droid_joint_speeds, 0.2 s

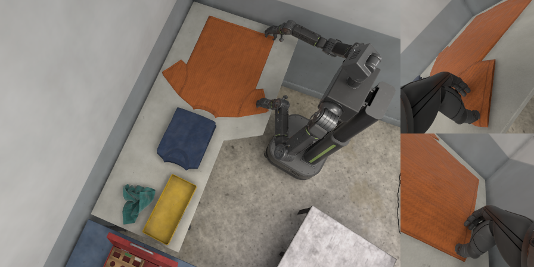R joints 23 28 -12 71 29 -54 1, 593 -346 836, 0 0 -100, 100 0 0, 39, tips 13 14 104, 18 65 105, 3 66 105, -10 66 102, -23 68 92. L joints 13 38 -58 119 -2 -74 64, 389 114 836, 0 0 -100, -100 4 0, 40, tips 13 -13 105, 18 -65 105, 3 -66 105, -10 -66 102, -23 -68 91. Torso joints 817. Base. Camera 284 954 2825, 17 -23 -96, -85 -53 -3

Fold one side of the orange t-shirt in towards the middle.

[-0.01, -0.04, -0.02, -0.12, -0.01, 0.12, -0.03, 0.51, 0.000, 0.000, 0.000, 0.000, 0.000, 0.000, 0.000, 0.000, 0.000, 0.000, 0.000, 0.000, 0.000, 0.000, 0.000, -0.05, -0.02, -0.02, -0.13, -0.07, 0.13, 0.03, 0.51, 0.000, 0.000, 0.000, 0.000, 0.000, 0.000, 0.000, 0.000, 0.000, 0.000, 0.000, 0.000, 0.000, 0.000, 0.000, 0.000, 0.000, 0.000, 0.00]
